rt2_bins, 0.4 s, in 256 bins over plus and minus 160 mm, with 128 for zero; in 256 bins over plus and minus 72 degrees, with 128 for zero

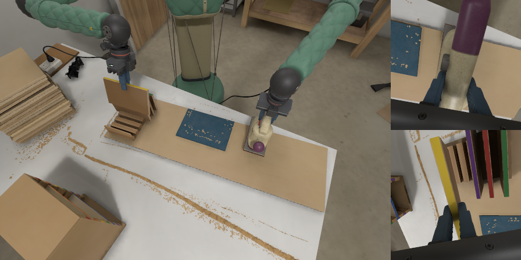R 742 -327 1076, 31 -15 -94, -85 40 -34, 11. L 896 220 991, 0 0 -100, 42 91 0, 34. Base. Camera 1306 -77 1669, -49 1 -87, 8 100 -3

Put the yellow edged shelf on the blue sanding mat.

0 127 213 115 113 97 131 255 128 129 127 128 128 128 198 128 128 128
